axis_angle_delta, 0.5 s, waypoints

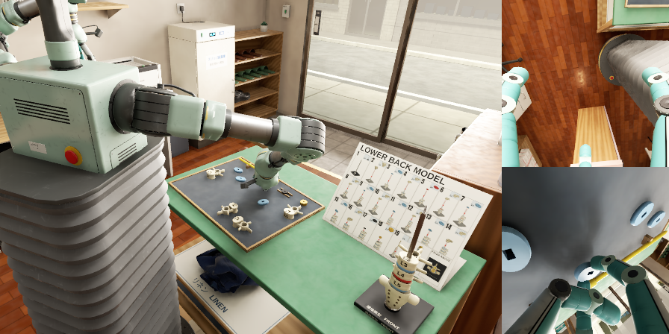R 523 -343 42, 61 19 -77, 74 23 63, 29, tips 0 28 102, 18 5 149, -19 8 150. L 345 294 454, 0 0 -100, 0 -100 0, 142, tips 0 82 147, 71 -41 147, -71 -41 147. Base. Camera -592 -663 778, 82 28 -49, 34 -94 3

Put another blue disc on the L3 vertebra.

right position: -5.6 -13.2 15.4; rotation: 0.00 0.00 -1.00 32.9; gripper: 1.5; thumb: 0.0 0.0 -0.1; index: -1.1 -0.2 -0.4; middle: 1.1 -0.2 -0.3
left position: -0.1 0.0 0.0; rotation: -0.21 -0.96 0.19 0.1
base: 0.0 0.0 0.0
